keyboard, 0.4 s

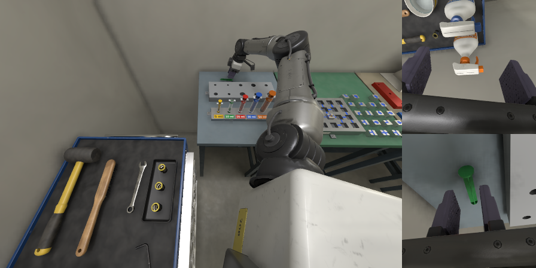R 194 552 774, -20 98 7, -14 4 -99, 30. L -325 106 -343, 0 100 0, -32 0 -95, 94. Base. Head -71 60. Camera 605, 0 86 51, 100 0 0

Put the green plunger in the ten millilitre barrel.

R> d9 f5 s1 k1 j4
